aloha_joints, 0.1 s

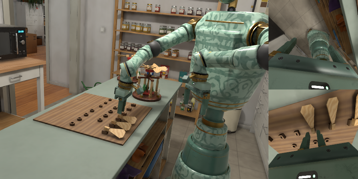R joints 68 2 -83 48 89 -93 -62, 553 -57 67, 6 -7 -100, 68 74 -1, 23. L joints 86 45 -107 134 98 -93 119, 298 164 160, -1 0 -100, 0 -100 0, 110. Torso joints 419. Base. Camera 926 889 504, -40 -87 -30, -92 39 10
[1.495, 0.787, -1.864, 2.334, 1.719, -1.631, 2.085, 1.00, 1.192, 0.041, -1.443, 0.833, 1.558, -1.628, -1.082, 0.21, 0.419, 0.000, 0.000, 0.000]

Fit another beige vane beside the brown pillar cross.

[1.495, 0.789, -1.863, 2.334, 1.719, -1.630, 2.083, 1.00, 1.186, 0.036, -1.444, 0.823, 1.546, -1.612, -1.090, 0.21, 0.419, 0.000, 0.000, 0.000]
